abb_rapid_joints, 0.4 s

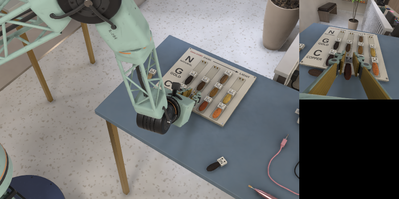R joints -38 57 115 -62 -51 9, 545 695 72, -7 82 -56, 100 8 -1, 25. Torso joints 228. Camera 914 -45 1082, -38 49 -78, 81 58 -3
MoveAbsJ [-37.8,57.0,114.8,-62.2,-51.5,9.4], vmax, fine, tool0;
g_MoveTo 24.6;
Set_torso [227.5];

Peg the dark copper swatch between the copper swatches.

MoveAbsJ [-42.4,57.5,114.9,-52.1,-51.2,7.2], vmax, fine, tool0;
g_MoveTo 0.0;
